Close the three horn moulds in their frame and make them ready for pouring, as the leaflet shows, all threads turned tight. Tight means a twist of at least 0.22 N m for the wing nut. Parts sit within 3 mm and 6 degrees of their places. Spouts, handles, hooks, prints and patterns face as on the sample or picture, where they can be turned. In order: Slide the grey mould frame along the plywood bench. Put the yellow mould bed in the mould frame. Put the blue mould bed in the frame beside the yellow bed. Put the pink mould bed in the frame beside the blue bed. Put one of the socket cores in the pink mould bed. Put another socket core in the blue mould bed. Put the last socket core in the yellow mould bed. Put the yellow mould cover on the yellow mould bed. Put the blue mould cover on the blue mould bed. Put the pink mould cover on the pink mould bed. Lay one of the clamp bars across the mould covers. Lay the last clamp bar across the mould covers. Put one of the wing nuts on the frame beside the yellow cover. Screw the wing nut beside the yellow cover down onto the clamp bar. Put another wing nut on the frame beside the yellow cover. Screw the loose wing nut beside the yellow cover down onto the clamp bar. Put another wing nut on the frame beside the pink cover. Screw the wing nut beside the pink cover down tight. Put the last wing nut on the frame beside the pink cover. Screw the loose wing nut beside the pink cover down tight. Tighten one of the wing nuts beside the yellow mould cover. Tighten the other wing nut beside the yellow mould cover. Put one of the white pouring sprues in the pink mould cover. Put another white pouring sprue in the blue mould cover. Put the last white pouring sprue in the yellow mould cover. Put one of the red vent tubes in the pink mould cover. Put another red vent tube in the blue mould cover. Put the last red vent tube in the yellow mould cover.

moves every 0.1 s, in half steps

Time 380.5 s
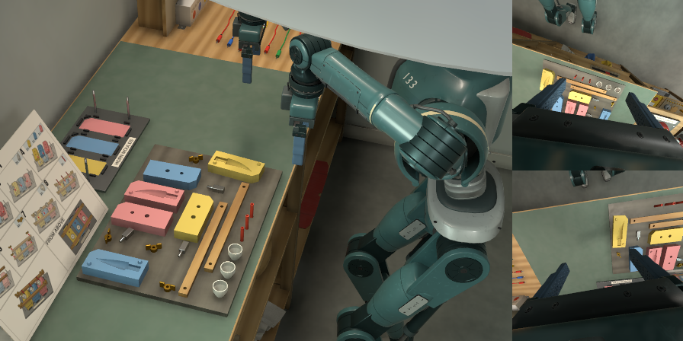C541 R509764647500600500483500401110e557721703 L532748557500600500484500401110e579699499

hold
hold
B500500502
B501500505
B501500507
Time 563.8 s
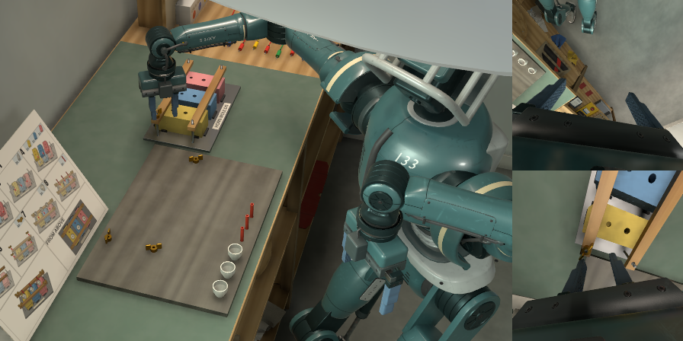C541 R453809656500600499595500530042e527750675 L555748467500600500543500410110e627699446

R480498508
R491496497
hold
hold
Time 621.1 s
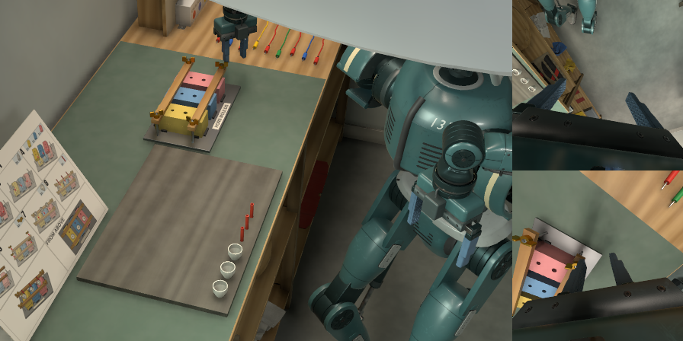C541 R498809721500600500587500550042e568733708 L588748492500600500557500418110e663699483

R515500456
R499500460
R482500471
R471500480e477512501
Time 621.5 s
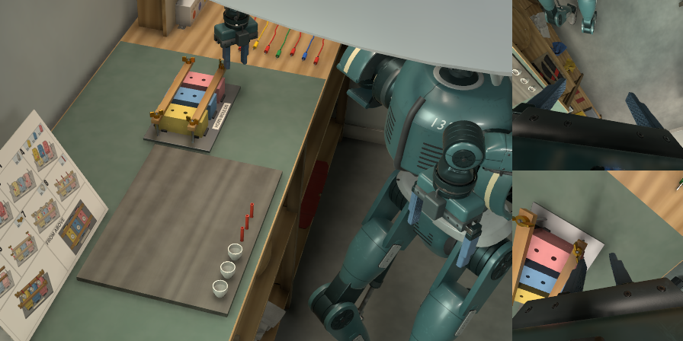C541 R497809714501600500587499550042e569731708 L588748492500600500557500418110e663699483

R465500490
R463500504
R466500526
R471500541
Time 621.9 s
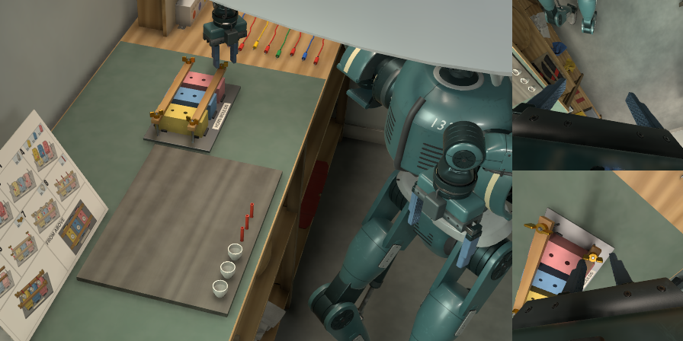C541 R490809717501600499586500550042e563734708 L588748491500600500557500418110e663699483

R485500544
R502502539
R520500530
R528500522
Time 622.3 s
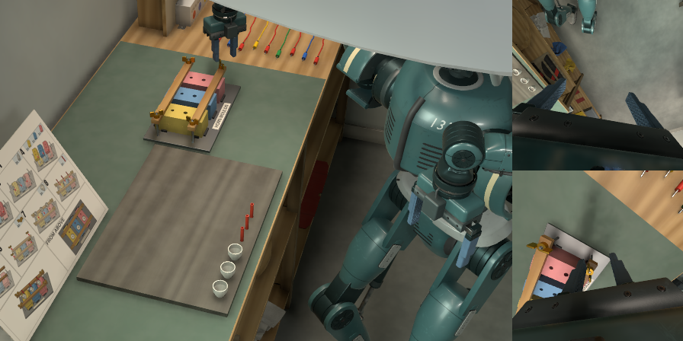C541 R491809724500600499586500550043e561735707 L588748491500600500557500418110e663699483

R535500510
R537500491e537494504
R534500474
R527500458
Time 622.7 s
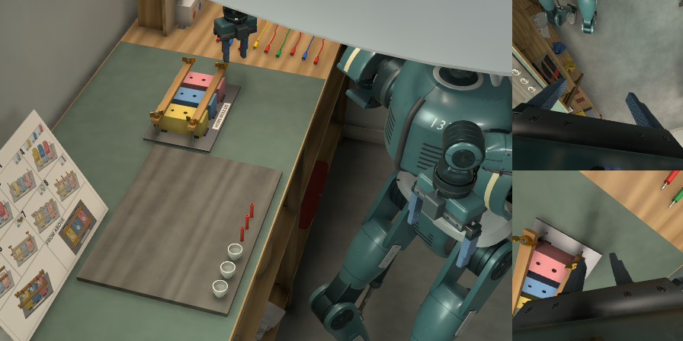C541 R498809721500600500587500550042e568733708 L588748492500600500557500418110e663699483

R515500456
R500498462
R497500478
hold
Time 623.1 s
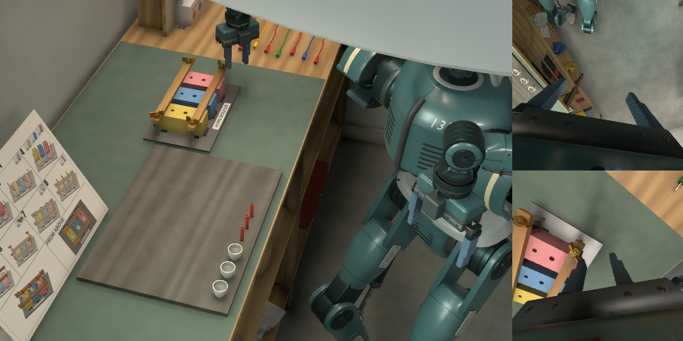C541 R499809715500600500587500550042e570731708 L588748492500600500557500418110e663699483

hold
R498500499
R496500499
R485500493
R473500487
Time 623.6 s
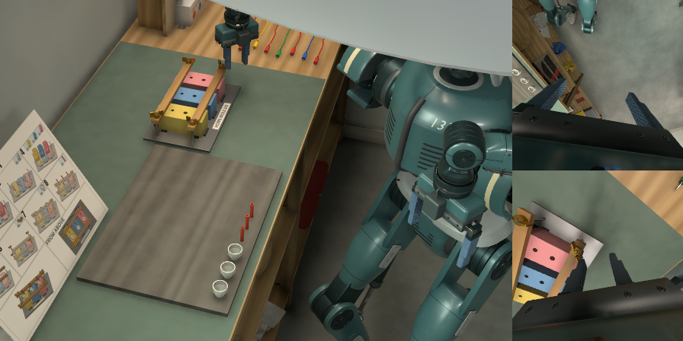C541 R498809714501600500587500550042e569731708 L588748492500600500557500418110e663699483

R464500494
R462500506
R466500525
R474500540
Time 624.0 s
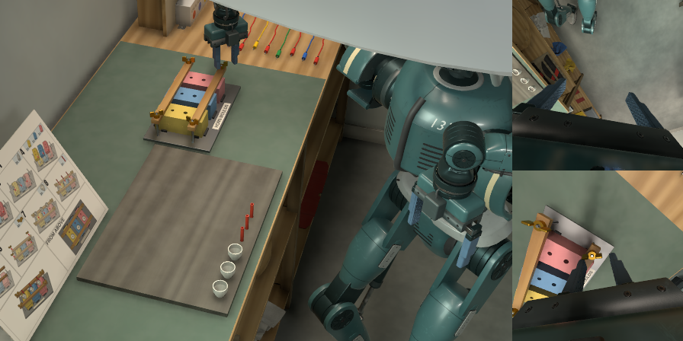C541 R491809715501600499586500550042e562733707 L588748491500600500557500418110e663699483

R487500544e489514501
R502500539
R517500531
R529500520
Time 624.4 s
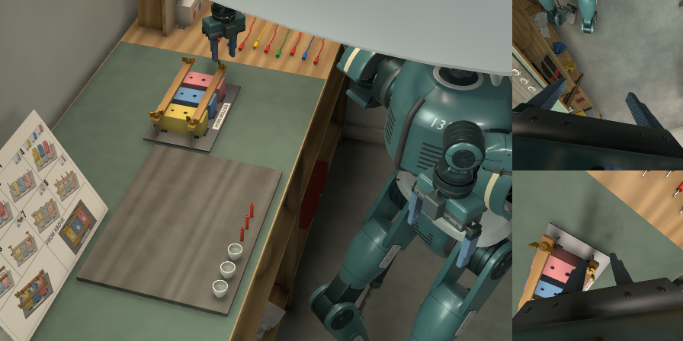C541 R490809724500600499586500550043e561735708 L588748491500600500557500418110e663699483

R535500508
R536500493
R534500474
R527500458
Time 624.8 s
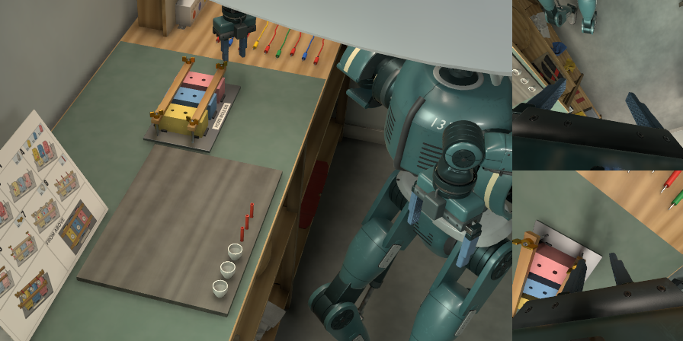C541 R497809722500600500587500550043e568732708 L588748492500600500557500418110e663699483

R515500456e519494500
R498500461
R483500469
R472500478
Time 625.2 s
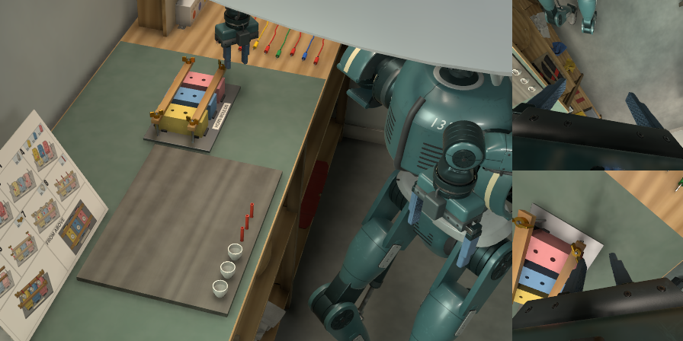C541 R498809715500600500587500550042e569731708 L588748492500600500557500418110e663699483

R465500490
R465500505
R468502525
R471500541
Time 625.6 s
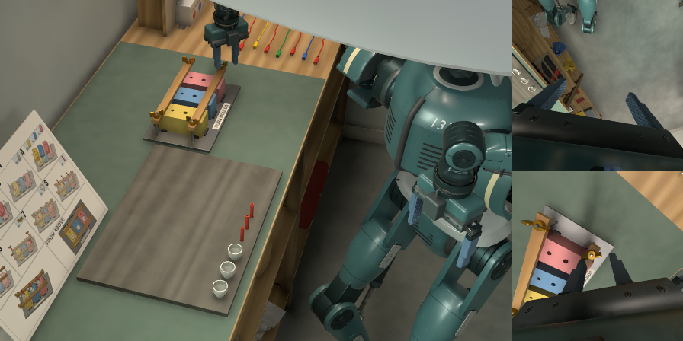C541 R491809715501600499586500550042e562733707 L588748491500600500557500418110e663699483

R485500545
R502500539
R518500529
R528500522e526500505
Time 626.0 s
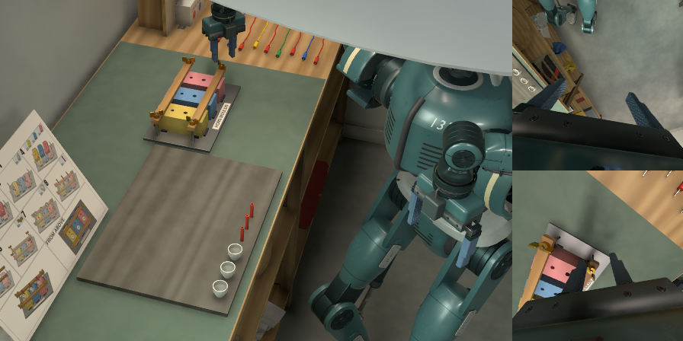C541 R490809723500600499586500550043e561734707 L588748491500600500557500418110e663699483

R535500508
R538500494
R534500474
R527500458
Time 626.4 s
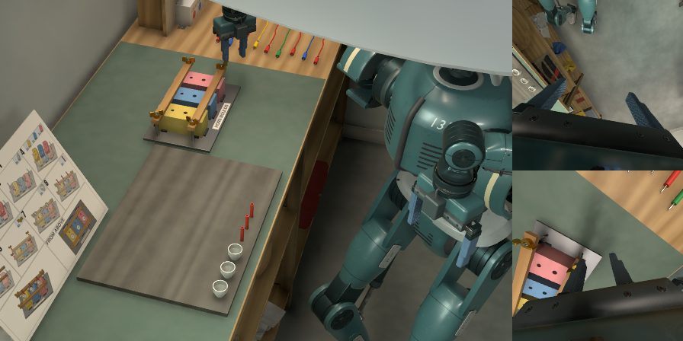C541 R497809722500600500587500550043e568732708 L588748492500600500557500418110e663699483

R515500456
R498500461
R482500471
R472500478
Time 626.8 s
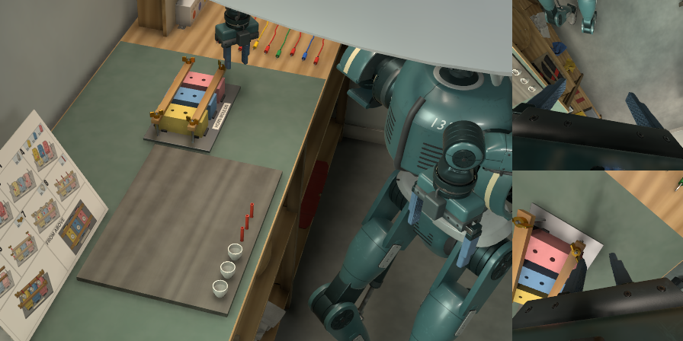C541 R498809715500600500587500550042e569731708 L588748492500600500557500418110e663699483

R465500492e470516501
R463500504
R468502500
R477502494
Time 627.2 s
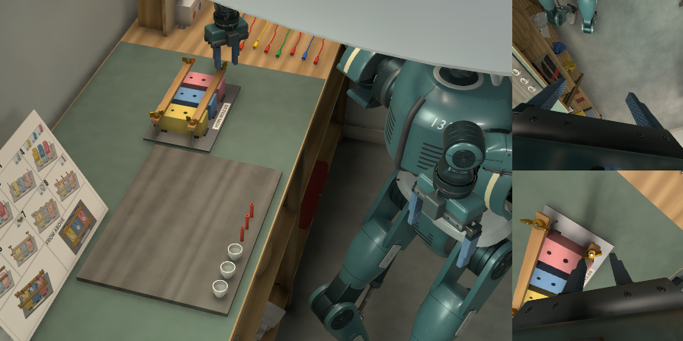C541 R491809714501600500586500550042e563733707 L588748492500600500557500418110e663699483

R484500503
R489498515500492500500
R495500515500456500500
R498500506500418500500
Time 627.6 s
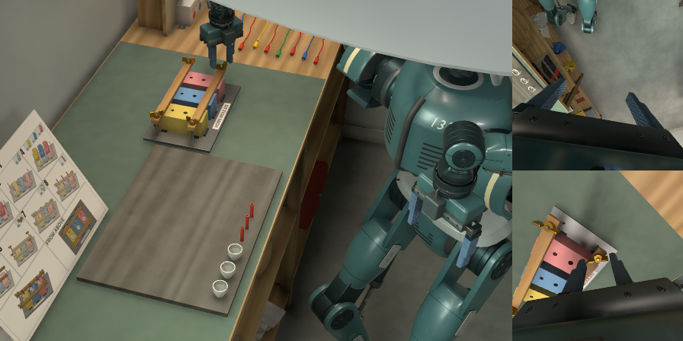C541 R488809716501600500578500562042e560734707 L588748492500600500557500418110e663699483

R500500500500398500500e503514503
R500500500500392500460
R500500500500390500460
R500500500500392500463
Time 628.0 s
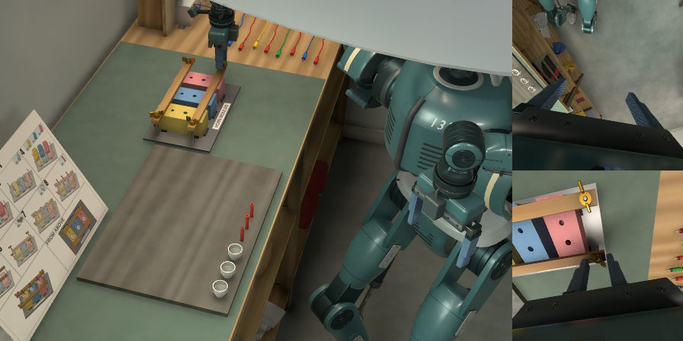C541 R488809716501600500509500600027e561736708 L588748492500600500557500418110e663699483

R500500500500396500500e503514503
R500502500500404500500
R500502500500440500500
hold
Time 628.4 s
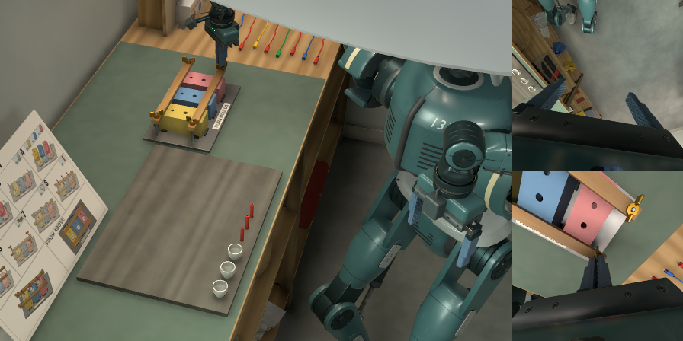C541 R488809716500600500447500585003e561738708 L588748491500600500557500418110e663699483

hold
R500500500500500500500
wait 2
R500500500500546500505
R500500500500592500500
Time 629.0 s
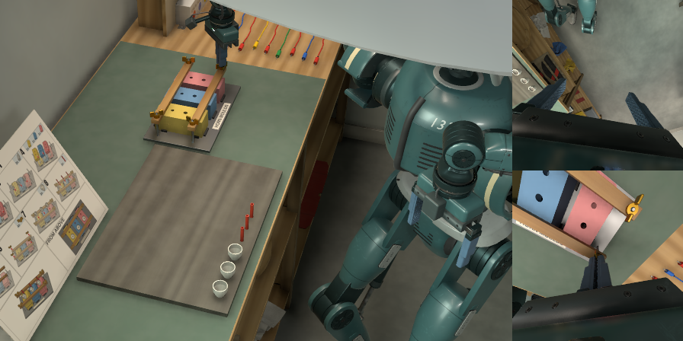C541 R488809716500600500458500591003e561738708 L588748492500600500557500418110e663699483

R500500500500610500500e501492498
R500500500500610500500
R500500500500610500500e498498499
R500500500500602500500
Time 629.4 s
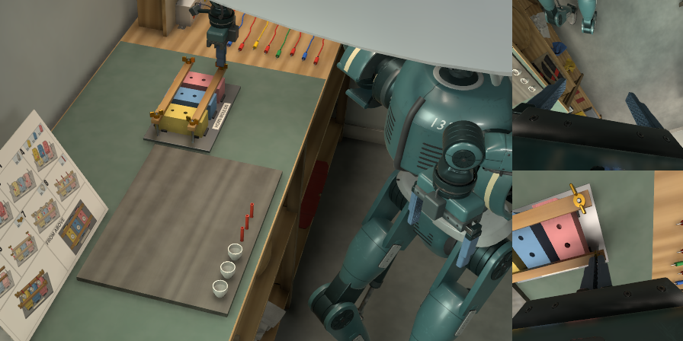C541 R488809716501600500539500592003e561736708 L588748492500600500557500418110e663699483

R501500498500564500500
hold
R501500498500506500500
hold
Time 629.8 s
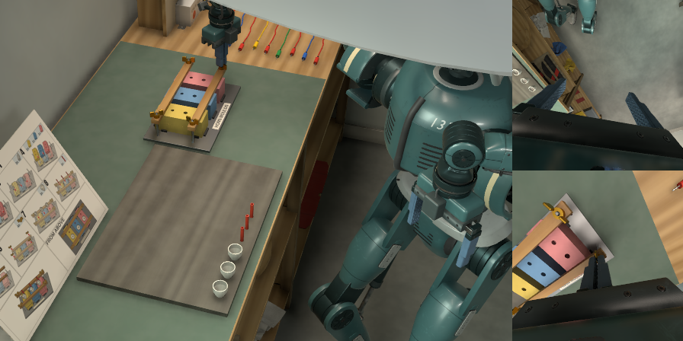C541 R488809716501600500562500578003e560735707 L588748492500600500557500418110e663699483

hold
R501500498499534502500
R501500498499562502500
R501500498500548500500
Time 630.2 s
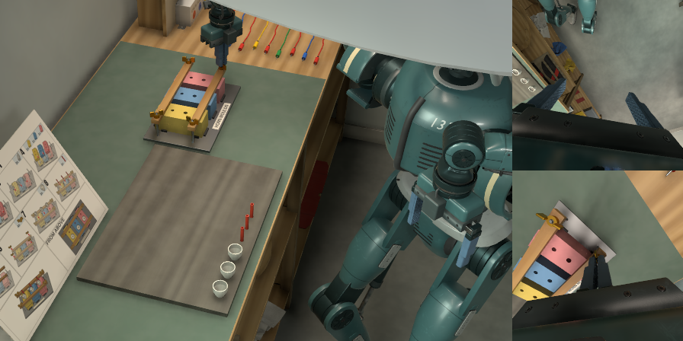C541 R488809716500600500578500562004e561734707 L588748492500600500557500418110e663699483

R501500498500520500505
hold
hold
hold
hold
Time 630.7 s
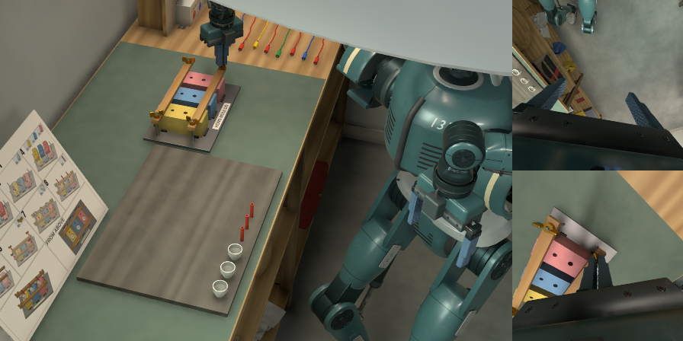C541 R488809716500600500583500556004e560734707 L588748492500600500557500418110e663699483

R501500498500502500511
hold
hold
hold
hold
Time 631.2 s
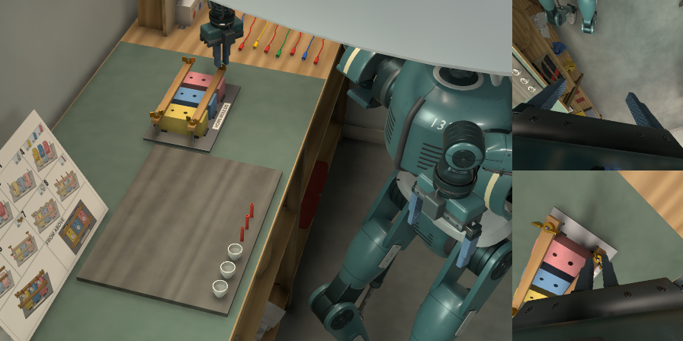C541 R488809716500600500583500555015e560734707 L588748492500600500557500418110e663699483

hold
R500496500
R498488499
R496478494498498499500
R491470484498492499500
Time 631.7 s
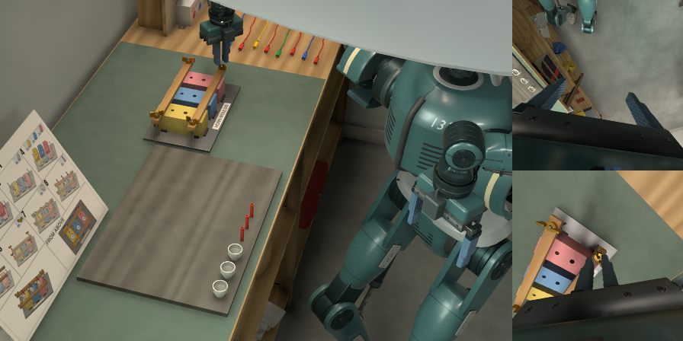C541 R488807715500600500583500556015e561733707 L588748492500600500557500418110e663699483

R469472456500474500500e480508497
R447480425500456500500e456520494
R436488409500442500500e441526488
R433494404500434500500
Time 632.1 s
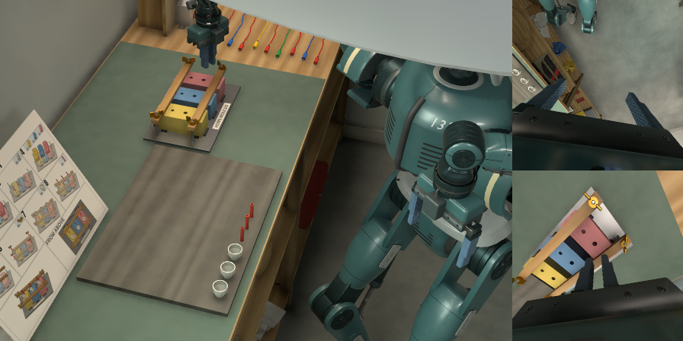C541 R478802701500600500562500578015e552737706 L588748492500600500557500418110e663699483

R435498404500430500500
R436500407500428500500
R436498409500428500500
R436498407500430500500
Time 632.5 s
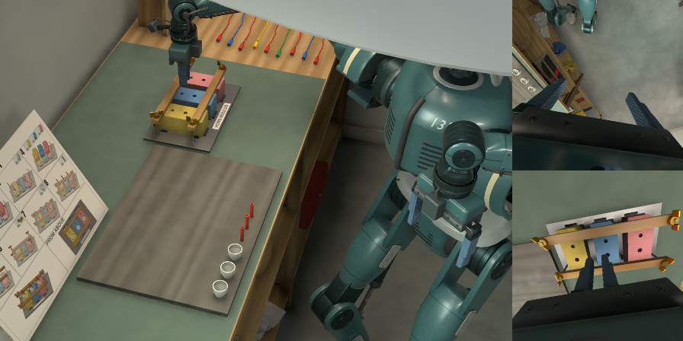C541 R464801680501600500512500599015e536744699 L588748492500600500557500418110e663699483

R436500407500434500500
R439502412500442500500
R452508431499458502500
R469514454499474502500
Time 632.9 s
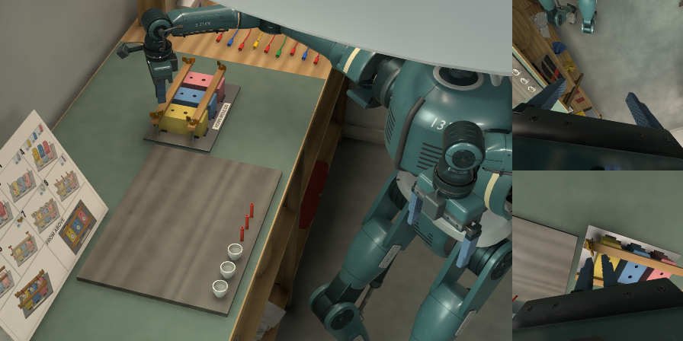C541 R451802662501600500470500595015e521753688 L588748491500600500557500418110e663699483

R484516478
R496514494500498500500
R500508500
hold
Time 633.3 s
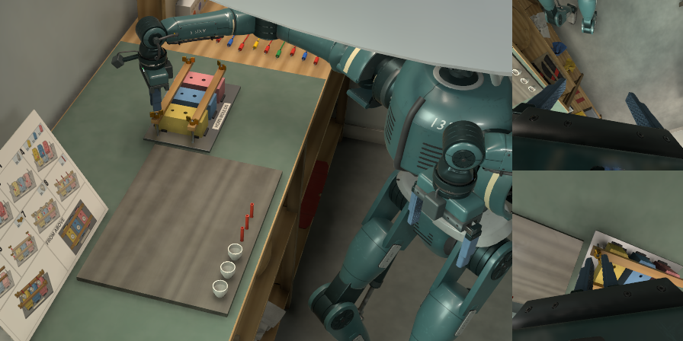C541 R449804659501600500465500594015e519754685 L588748492500600500557500418110e663699483

R500500500
hold
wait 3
R502506501500498500500
R502512501500496500500
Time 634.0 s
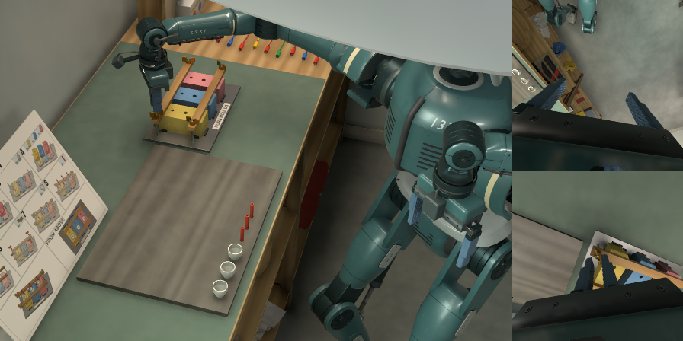C541 R449805659500600500464500593015e519754686 L588748492500600500557500418110e663699483

R502516501
R500520500
R500518500
R500510500
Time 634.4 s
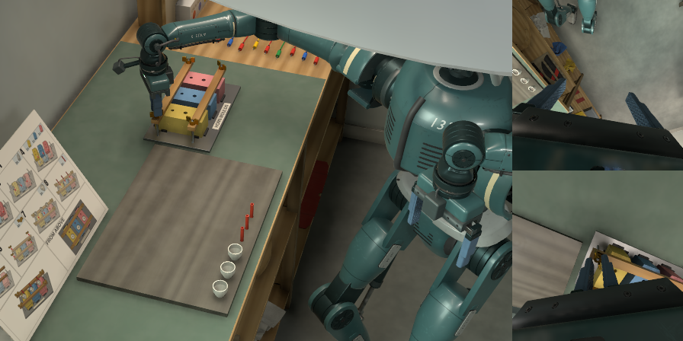C541 R449809659501600500463500593015e519755686 L588748492500600500557500418110e663699483

hold
hold
R500500500499500502484
hold
hold
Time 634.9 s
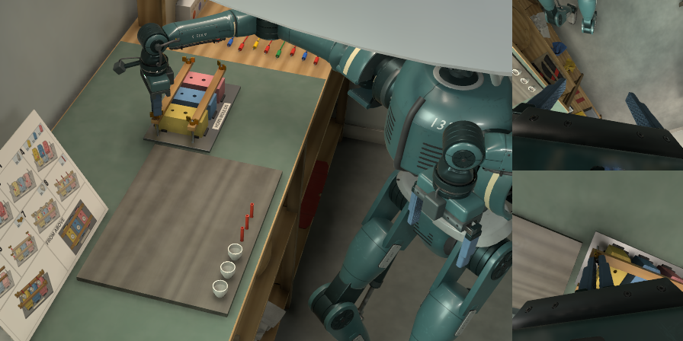C541 R449809659500600500463500593004e520755686 L588748492500600500557500418110e663699483

hold
hold
hold
R500500500500534500505
R500500500500566500500
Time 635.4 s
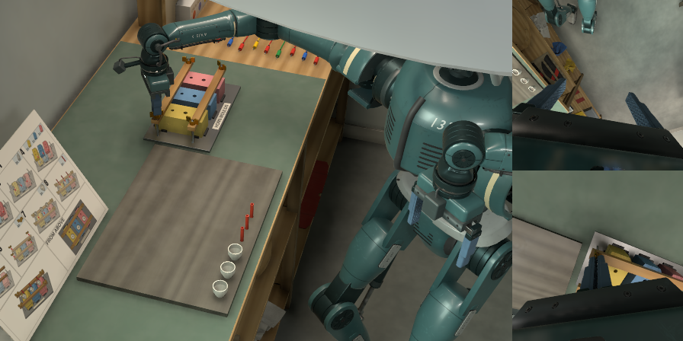C541 R449809659500600500472500596003e520755686 L588748492500600500557500418110e663699483

R500500500500578500500
R500500500500576500500
R500500500500550500500
hold
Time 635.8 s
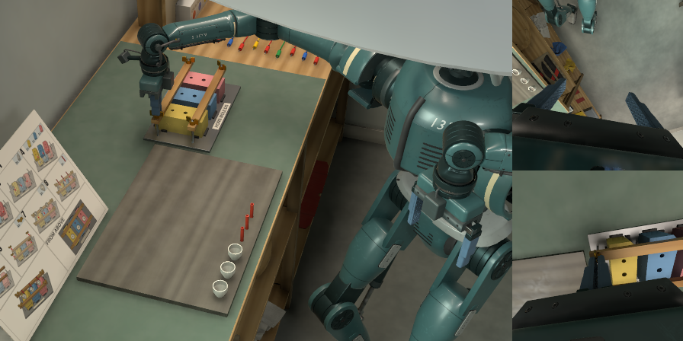C541 R449809659500600500520500598004e520755686 L588748492500600500557500418110e663699483

R500500500500504500505
hold
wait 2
R500500500500526500500
R500500500500544500500
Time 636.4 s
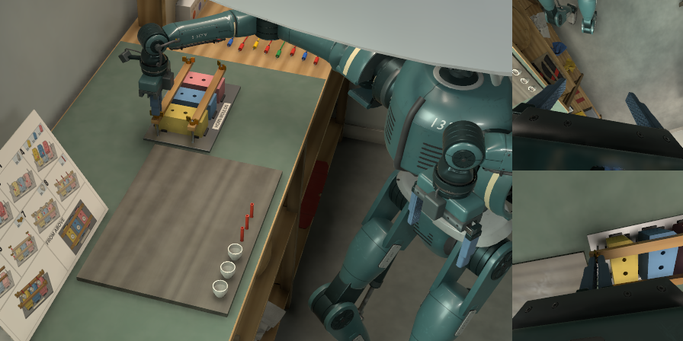C541 R449809659500600500528500596004e520755686 L588748492500600500557500418110e663699483

R500500500500532500500
hold
R500500500500504500505
hold
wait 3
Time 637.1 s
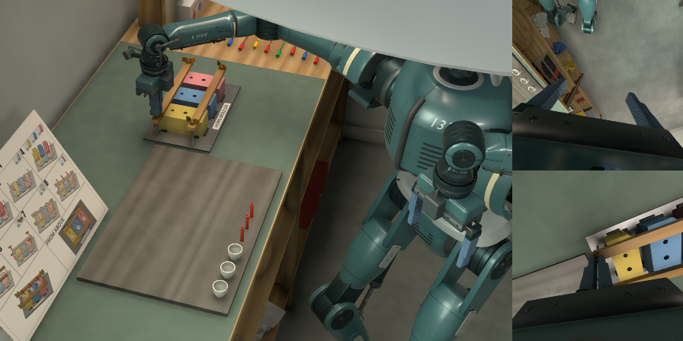C541 R449809659500600500540500592005e520755686 L588748492500600500557500418110e663699483

R500500500500504500511
hold
hold
hold
hold
